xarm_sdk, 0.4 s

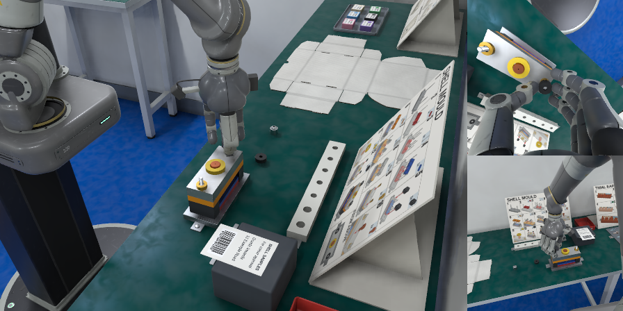R 475 133 118, -5 6 -100, -59 80 8, 24, tips 0 -24 176, 30 18 178, 0 23 178, -30 18 178. Camera 870 -525 670, -40 68 -61, 88 47 -5
arm.set_servo_cartesian([474.6, 132.6, 117.9, 175.6, 0.0, -143.5])
arm.set_gripper_position(133)
arm.move_thumb(0.0, -24.3, 176.1)
arm.move_index(30.3, 17.7, 177.6)
arm.move_middle(0.0, 22.8, 178.3)
arm.move_ring(-30.3, 18.5, 177.6)

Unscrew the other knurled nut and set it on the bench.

arm.set_servo_cartesian([474.9, 133.0, 117.6, 175.6, 0.0, -120.6])
arm.set_gripper_position(146)
arm.move_thumb(0.0, -26.0, 176.1)
arm.move_index(30.3, 19.7, 177.6)
arm.move_middle(0.0, 24.9, 178.4)
arm.move_ring(-30.3, 20.5, 177.6)
